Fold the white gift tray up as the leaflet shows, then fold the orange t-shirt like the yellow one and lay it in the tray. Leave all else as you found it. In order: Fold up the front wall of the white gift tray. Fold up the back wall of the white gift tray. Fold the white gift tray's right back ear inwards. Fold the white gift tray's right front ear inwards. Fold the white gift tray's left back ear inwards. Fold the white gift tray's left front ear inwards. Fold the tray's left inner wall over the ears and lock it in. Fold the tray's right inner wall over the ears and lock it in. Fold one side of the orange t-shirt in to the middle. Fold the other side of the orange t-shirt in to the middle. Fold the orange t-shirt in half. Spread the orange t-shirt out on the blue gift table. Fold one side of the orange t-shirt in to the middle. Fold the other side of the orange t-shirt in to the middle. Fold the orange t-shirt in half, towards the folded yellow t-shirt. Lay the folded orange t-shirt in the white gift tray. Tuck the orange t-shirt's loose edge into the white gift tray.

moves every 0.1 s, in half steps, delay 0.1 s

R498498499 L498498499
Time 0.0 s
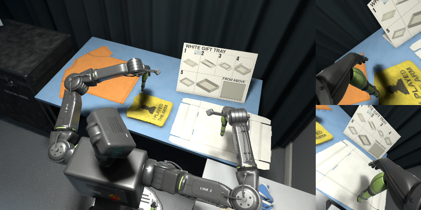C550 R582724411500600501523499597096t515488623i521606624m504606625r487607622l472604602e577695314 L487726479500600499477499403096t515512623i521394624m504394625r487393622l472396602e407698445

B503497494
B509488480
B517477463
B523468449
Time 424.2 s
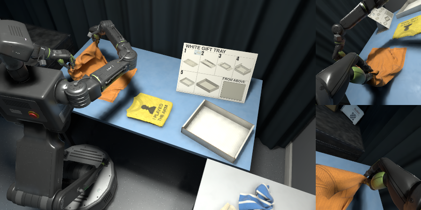C550 R402728572484597516433477571001t513536625i522552626m501553627r487547622l473549610e464692484 L378728507520597510414522455000t514462625i521448626m504447626r487452622l473451609e275664507

R459536512 L458538514498494504500
R459538512499498497500 L458538514
R461538513497498496500 L461538513499496502500
R460536514497498496500 L461538513498494504500
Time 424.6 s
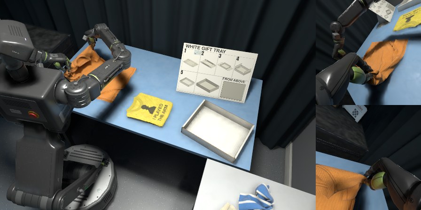C550 R393736576486598514432480570001t513536625i522552626m501553627r487547622l473549610e456695489 L369737510518598510415520452000t514462625i521448626m504447626r487452622l473451609e267671504

R461536513499498497500 L461536513498494504500
R461534513499498497500 L461536513501496503500e465540477
R462534511499498497500 L462536511501496503500e464546474
R464532510499498497500 L464534510499494502500
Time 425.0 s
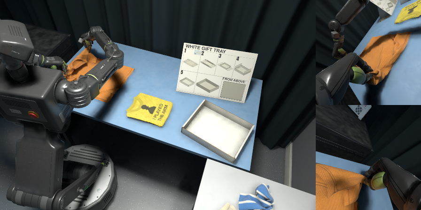C550 R384745579488599512430483570001t514536625i522552626m501553627r487547622l473549610e446699493 L360745513516598510416518449000t514462625i521448626m504447626r487452622l473451609e259678499

R469532510 L469532510e473532477
R473530510498500499500 L472530509500496500500e475532477
R474530508 L474530508e482524483
R477524507499500497500 L477528507501498503500
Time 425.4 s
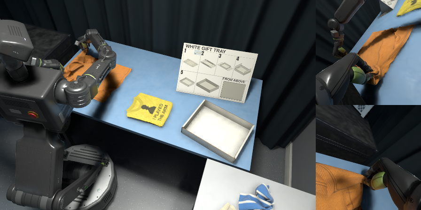C550 R376753582490599510429485569001t514536625i522552626m501553627r487547622l473549610e435702495 L352753516515598510418518446000t514462625i521448626m504447626r487452622l473451609e252686494

R480524504 L480526506499498502500e488522483
R484520506 L483520503500498500500
R487520505499500497500 L486518502
R491512500 L492514503502498501500
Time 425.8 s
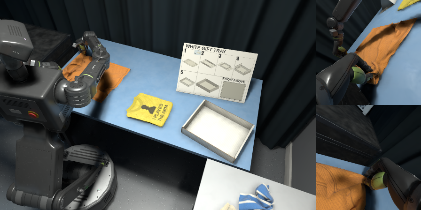C550 R372759584491599509429487569001t514536625i522552626m501553627r487547622l473549610e426705496 L347759518514599510419517445000t514462625i521448626m504447626r487452622l473451609e249690490

R496504498 L496508500
R501502498
hold
L501498498
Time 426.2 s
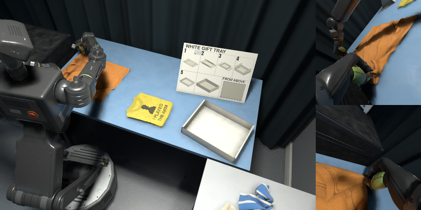C550 R370761584492599509429488569001t514536625i522552626m501553627r487547622l473549610e422706496 L346761518514598510419517444000t514462625i521448626m504447626r487452622l473451609e249691489

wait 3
R504496497
R504496495 L504498497
R504496495
hold
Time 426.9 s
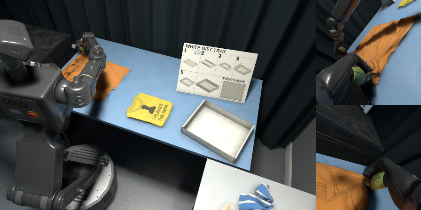C550 R370761584492599509429488569001t514536625i522552626m501553627r487547622l473549610e423706496 L346761518514598510419517444000t514462625i521448626m504447626r487452622l473451609e249691489

hold
R502498496499500502500t506538481m504487493 Lt506464481m501512494r500501500l499499500
R502500496t504527488i498487494m503494495r499507501l499506501 L501500498497500501500t503480493i499507498m500498500r498488503l496489503
R501504498502500501500t502503497i499507499m501510498r499519501l497518501 L501504498t501517503i500474503m499471502r497464504l495466502
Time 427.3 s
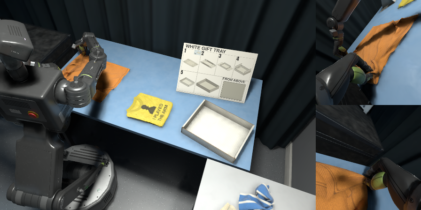C550 R370761584491599509429488569001t514536625i522552626m502553627r487547622l473549610e423706496 L346761518514598510419517444000t514462625i521448626m504447626r487452622l473451609e249691489

R499504497t501485500i499520499m499519499r499527501l499525500 L501506498498500504500t501540501i500455500m500459500r498454500l500453495
R500504496502500501500t501480500i500519499m500516499r500518500l500518499 L501504498t501551499i499457499m500459498r502461497l502467495
Rt500480501i500517499m501513500r501508498 L503502499498500504500t500534496i500472496l502484495
Rt500492500i500506500m501505500r501503498l502505499 L501500498t500513497r502491497l502493497
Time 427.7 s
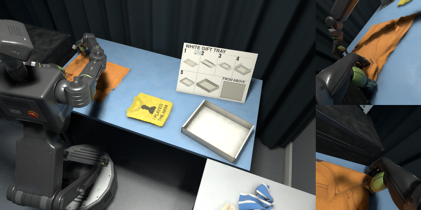C550 R370763584491599509429487569028t515526624i521569625m504569625r486571623l471572610e423707496 L346763518512599509419515444072t515496627i521408628m504408627r485406624l470407608e250691490

R501496498t500499500m500502500r501503499 Li500497499l502494497
L498496499
R499494497i500499500l500501500 L500494500
R500492496 L500494500
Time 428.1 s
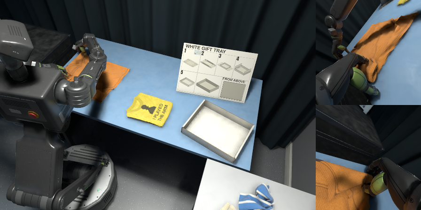C550 R370763584491599510429487569041t515519624i521575625m504574625r487575621l473577609e423707496 L346763518511599508419514444094t515508624i521400626m504398626r487398621l472399604e250691491

R502492496 L501492498
R504490497 L501490498
R502484496 L503486499
R504470495502502501500 L505472503499496502500
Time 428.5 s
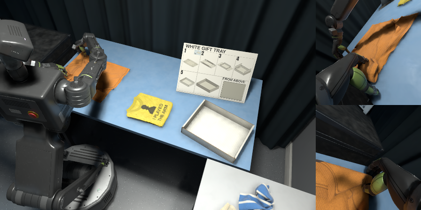C550 R370762584491599510429487569040t515519624i521574625m504574625r488575621l473577609e423706496 L346761519511599508419514444094t515508624i521400626m504398626r487397621l472398604e250690490

R511458492500506500500e535472501 L507456503499492502500
R516450490499508502500 L512450503498490504500
R518452486499510502500 L513454506497488505500
R523468480500512500500 L514466509498488504500
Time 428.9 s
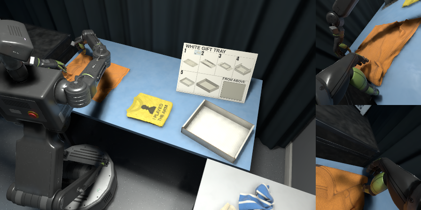C550 R372754583490599510432486572040t515519624i521574625m504574625r488575621l473577609e430701496 L347754520510599507421512439094t515508624i521400626m504398626r487397621l472398604e250686491

R528480473500512500500 L517478510497486501500
R535486463498512499500 L520486514497486501500
R542486453498514499500 L523488517498486504500
R550490444498516499500 L525488518499486502500
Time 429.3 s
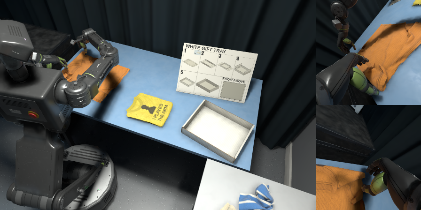C550 R377748578492599511439486578040t515519624i521574625m504574625r488575621l473577609e442696494 L350749523507600506428509432094t515508624i521400626m504398626r487397621l472398604e255684496

R555490440498518499500e575474467 L526490519499486502500
R554492437496518500500e566474467 L528492520499486502500
R551494438496516500500 L527492522499486502500
R550494441496516498500 L526494521499486502500
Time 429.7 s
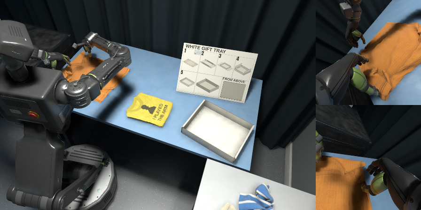C550 R389747566494599511449487585040t515519624i521574625m504574625r488575621l473577609e459691487 L355747527505600505435507424094t515508624i521400626m504398626r487397621l472398604e262683502

R549496443496516498500 L526496521497486501500
R546500449496516498500 L524498520497486501500
R542504453496516498500 L524500520499486502500
R539506454495516497500 L524502520499486502500
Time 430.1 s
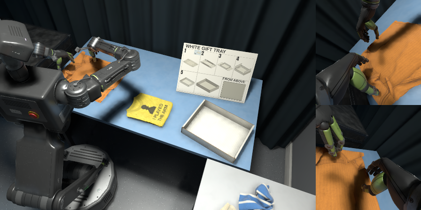C550 R400746554496599510460489591040t515519624i521574625m504574625r488575621l473577609e471690479 L361746532503600504444505417094t515508624i521400626m504398626r487397621l472398604e270682508

R538510456494514499500 L521504521499486502500
R536514455494514499500 L521504521497488501500
R536516457495514497500 L521506521497488501500
R536520457495514497500e521500474 L523508522499488502500
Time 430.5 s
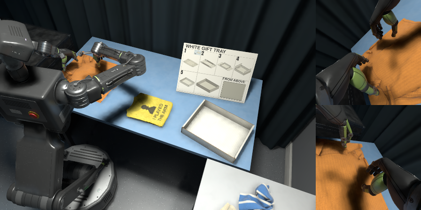C550 R408749544497600507471493595040t515519624i521574625m504574625r488575621l473577609e478691472 L366748537501600502452502412094t515508624i521400626m504398626r487397621l472398604e278683512

R535524459494514499500 L523508522499488502500
R533524462494514499500 L521510521498488499500
R528524464495512497500 L518510517498488499500
R521518474495510497500 L514508513500490500500
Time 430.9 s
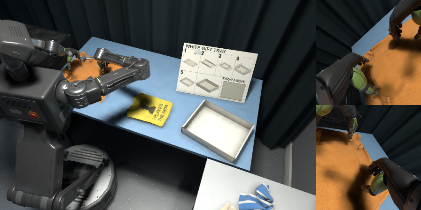C550 R416754536499600503481497598040t515519624i521574625m504574625r488575621l473577609e483692466 L371750542500600501461501408094t515508624i521400626m504398626r487397621l472398604e285684515

R512510484 L507504508
R504504491498502499500 L503502504500498500500
hold
L498498499
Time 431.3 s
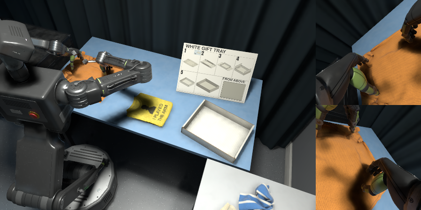C550 R420758532500600500486500599040t515519624i521574625m504574625r488575621l473577609e484694463 L373752545500600500465500406094t515508624i521400626m504398626r487397621l472398604e289685516

hold
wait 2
R498498499 L496498498
R496498500
L496498498
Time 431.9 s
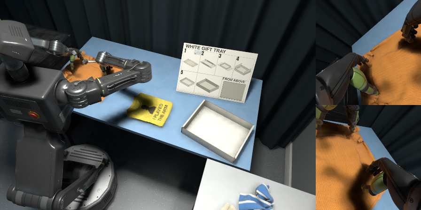C550 R420758532500600500486500599040t515519624i521574625m504574625r488575621l473577609e484694463 L373752545500600500465500406094t515508624i521400626m504398626r487397621l472398604e289685516

hold
hold
hold
R499500497 L496502500
R499504497 L488508501
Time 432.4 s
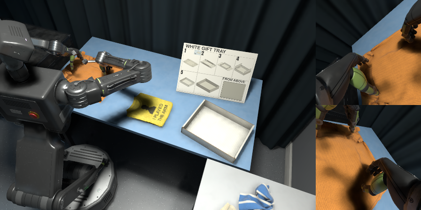C550 R420758532500600500486500599040t515519624i521574625m504574625r488575621l473577609e484694463 L372752545500600500465500406094t515508624i521400626m504398626r487397621l472398604e288685516

R498508499 L480518504
R498510499 L475526506
R498512499 L477528507503500499500
R499514497 L480526504
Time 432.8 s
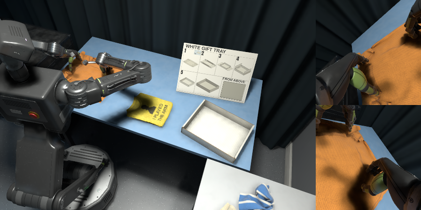C550 R420760532500600500486500599040t515519624i521574625m504574625r488575621l473577609e484695464 L368756546500600500465500406094t515508624i521400626m504398626r487397621l472398604e286688515

R499514497 L485524499
R499512497 L489520499
R499512497 L491520500e498506499
R500510500 L493518501
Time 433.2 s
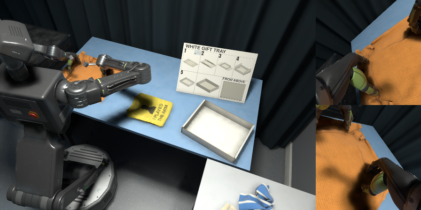C550 R419763532500600500486500599040t515519624i521574625m504574625r488575621l473577609e484697464 L366762547500600501465501406094t515508624i521400626m504398626r487397621l472398604e283691514

R500508500 L496510498
R499504497 L499506497
hold
hold
